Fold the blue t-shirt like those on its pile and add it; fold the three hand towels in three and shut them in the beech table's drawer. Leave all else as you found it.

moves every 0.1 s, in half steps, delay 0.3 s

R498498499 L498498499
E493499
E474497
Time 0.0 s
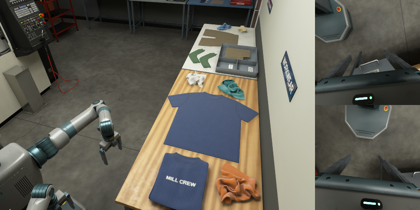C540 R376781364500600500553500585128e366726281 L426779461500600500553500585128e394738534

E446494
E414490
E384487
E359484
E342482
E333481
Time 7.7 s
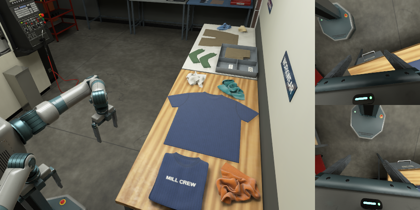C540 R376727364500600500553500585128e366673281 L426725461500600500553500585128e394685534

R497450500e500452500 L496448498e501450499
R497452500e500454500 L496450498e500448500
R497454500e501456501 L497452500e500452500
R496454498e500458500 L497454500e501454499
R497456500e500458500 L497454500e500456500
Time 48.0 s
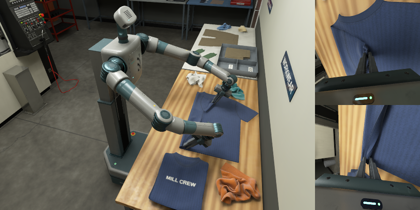C540 R545776477441578520574562475009e504695456 L613776590466593512588536470009e570692632

R506496500493500473500 L506498498493500486500
R506498498492502471506 L506498500493500486505e502494531
R506498500490502472500 L508498497493500486500
R506500498490502472506 L506498498495500485506
R508500499491500474500 L506500498495500485500
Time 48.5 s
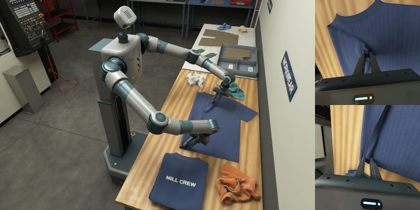C540 R546776477453587516582550473023e498693450 L614776590474596509591528469023e570692638

R508502497493500473506 L506500498495500485507
R510502499492500471500 L508500497495500485500
R509502497492500471506 L509500497495500485506
R509500497490500472500 L509502497495500485500
R511500496491500474503 L509502497495500487500
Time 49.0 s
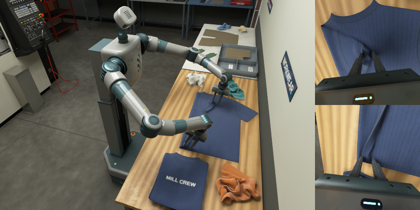C540 R548777477471595509590530469036e490690442 L616777589484599506593517468036e570691646

R511500496491500475500 L511500496494500489500
R512500498495500480500 L514498497497500491500
R511498496497500486500 L515498495497500492500
R513498495499500490500 L515498495498500494503
R515498495497500492500 L519498493498500494500
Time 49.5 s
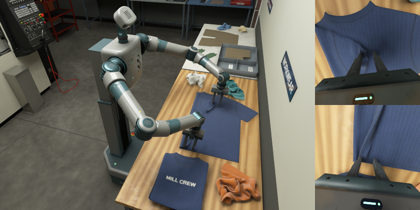C540 R550777476490599503594510468045e483690436 L619777588494600502594507468042e569692650

R517500494e510494505 L521498495498500494500
R520498495498500494500 L523498492
R521498493 L523498492499500496500
R520496495498500494500 L521498493499500496500
R517498494 L517498494499500496500
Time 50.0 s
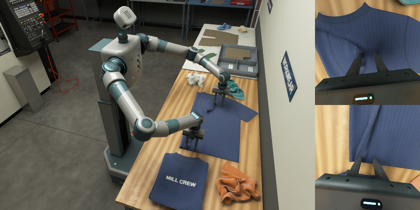C540 R554777475497600501595504468045e482689435 L623777587498600501595502468045e569692649

R513496495 L512498498
R508496497499500498500 L508498499
L504498501499500498500
R500498500
hold
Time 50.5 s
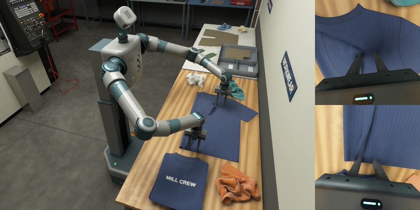C540 R558777473499600501595501468045e483689436 L627777585500600500595500468045e569691646

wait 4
R499498503
hold
hold
R501498502 L500498500
R503498501 L502498499
R506498500 L507498495
R510496499499500498503 L511496494500500500503
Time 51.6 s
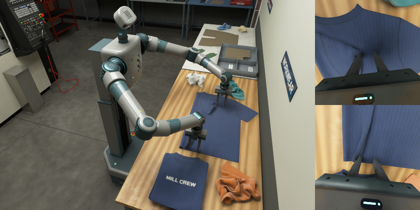C540 R558777473500600500595500468045e484689436 L628777585500600500595500468045e569691646

R516496497 L516496492
R520496495497500499504 L521496493
R521498493 L523496492
R523496494500500500504 L523494492500500500504
R523488492500500500500 L523486492
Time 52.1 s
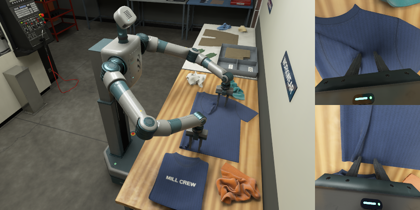C540 R560777473500600500595500468048e485689437 L630777584500600500595500468048e570691643

R525478491500500500503 L521478495500500500503
R521466493 L519466493
R520460495 L515460495
R512456498 L508456497
R504456501 L501456502
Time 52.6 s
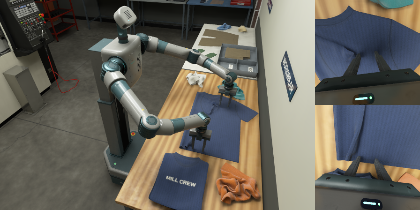C540 R565776471500600500595500468056e488688439 L635776582499600500595501468055e570690636

R499454504 L496454506
R498454507 L492454507
R496458508 L490458508e503480514
R494464508 L488464508e503482514
R494472506 L489472506e503484508
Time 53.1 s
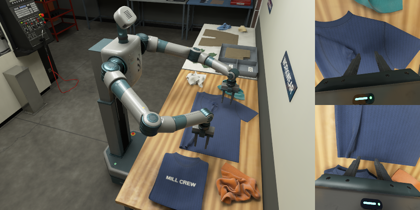C540 R568767470500600500595500468056e490684439 L637767582500600500595500468055e571686635

R495480504 L491480505
R495488504 L492488503
hold
hold
R498498501
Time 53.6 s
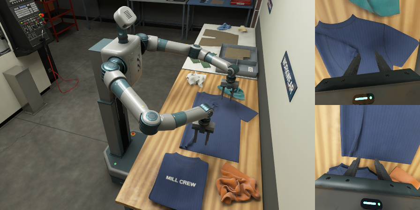C540 R567760472500600500595500468056e489681438 L636760583500600500595500468055e572682640

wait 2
B502500500
B509500500
B519500500
B528500500
B536500499
B542501499
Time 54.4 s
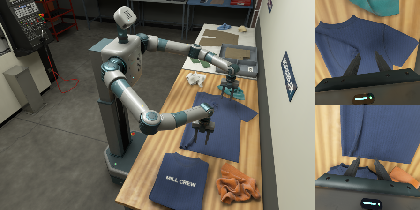C540 R568759471500600500595500468056e491680437 L636759583500600500595500468055e574682640

B547501500
B548501500
B547500500
B543500500
B539500500
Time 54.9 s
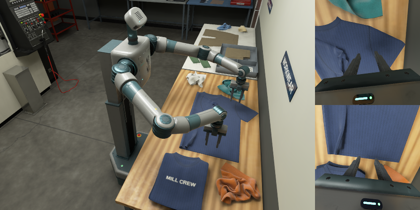C540 R586760465500600500595500468056e509681431 L655760576500600500595500467055e592682633

B532500500
B523500500
B513500500
hold
hold
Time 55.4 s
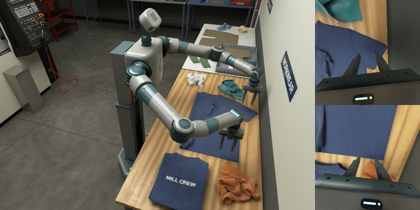C540 R607760458500600500595500468056e528680424 L675760569499600500595501467055e612682627

hold
hold
L502502499
hold
hold
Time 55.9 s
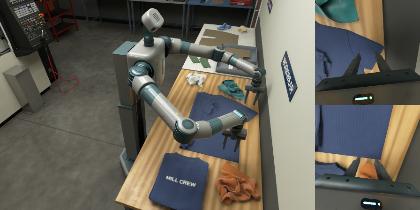C540 R609759457500600500595500468056e531680423 L677759568500600500595500467055e615682626

hold
hold
hold
hold
R504502499 L500504500
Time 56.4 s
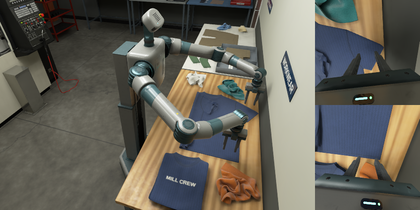C540 R609760457500600500595500468056e532680423 L678760568500600500595500467055e615682626

R509508497500500500496 L500510500500500500497
R520518495 L504522499
R527528493500500500496 L505532496500500500494
R531536491 L507540495
R530542489500500500497 L507544495499498498500
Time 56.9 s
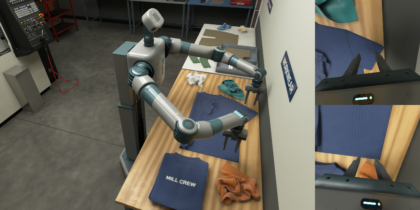C540 R610760456500600500595500468053e532681423 L678761568499600500595500467054e615682625

R527544493 L507544495
R521546493 L506544498501498497497
R513546495 L504544501
R509546497 L502542499
R506538498 L501534502
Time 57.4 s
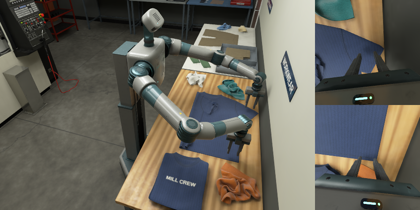C540 R617768455499600500595501468046e537685428 L680769567500600500595500468048e614686620

R502528499 L498524501
R499514503
hold
L496498501
R498498501
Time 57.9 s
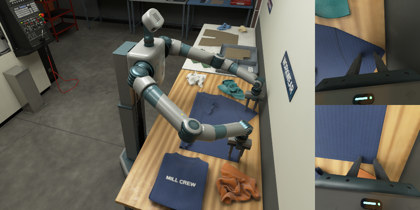C540 R619778454499600500595501468046e539689432 L681778566500600500595500468045e613691614

hold
hold
R498498501 L496498501498502501500
R498500501 L496502501
R498502501499500498500 L496504501
R498504501 L496506501
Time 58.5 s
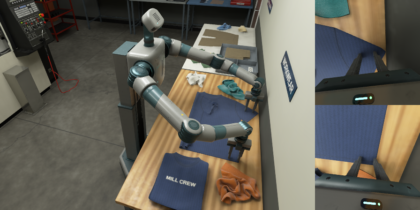C540 R619778454500600500595500468046e539690432 L681779566500600500595500468045e612691614

R498504501499500498497 L496506501
R498504501 L496506501
R498504501500500500490
R498504501
R500504500500500500509
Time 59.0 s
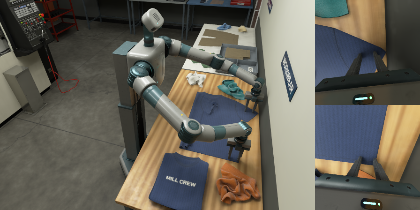C540 R619779454501600500595499468043e539690432 L681779567500600500595500468045e612692614

hold
R498504501 L496504501500500500490
R494504502500498500490 L492504503500500500490
R491504503 L491504503500500500492
R489504504 L489504504
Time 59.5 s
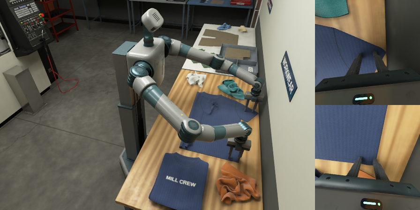C540 R619780454500600500595500468044e539690432 L681779567500600500595500468045e612692613

R489504504500500500490 L487504507500500500495
R489504504500500500490 L487506505
R489504504500500500497 L487506507500500500494
R489504504 L487504505
R489504504500500500493 L487506505500500500495
